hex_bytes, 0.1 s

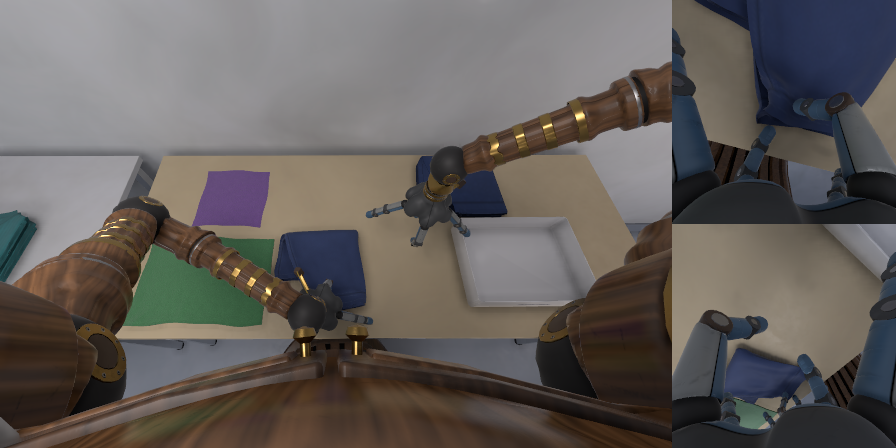R 245 740 381, 0 100 -1, -22 -1 -98, 70, tips 0 -45 179, 146 0 158, 0 45 179, -146 0 157. L -39 867 169, 8 96 25, 29 -26 92, 44, tips 0 32 179, 146 0 157, 0 -32 179, -146 0 158. Base. Camera 1706, 0 88 47, 100 0 0

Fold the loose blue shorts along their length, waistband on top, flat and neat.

800800800800800800A3E8008008008008008008008008008008008007ED7F97EB83D81D799C8A8007F2800800800800800800800800800800800800800
